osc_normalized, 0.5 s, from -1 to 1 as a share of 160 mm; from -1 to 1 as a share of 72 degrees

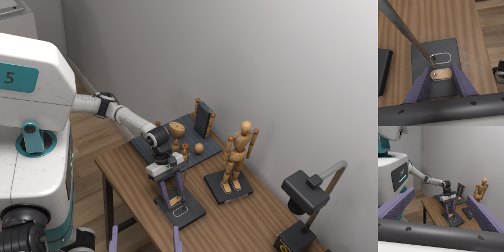R 335 -264 444, 6 98 -21, 100 -6 -3, 128. L 476 77 41, 25 -43 -87, -87 -50 -1, 52. Base. Camera 270 -758 1346, 17 67 -73, 99 -13 11

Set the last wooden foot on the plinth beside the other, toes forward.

[0.000, 0.000, 0.000, 0.000, 0.000, 0.000, -1.00, -0.016, 0.035, 0.058, 0.003, 0.002, -0.003, -0.03, 0.000, 0.000, 0.000]
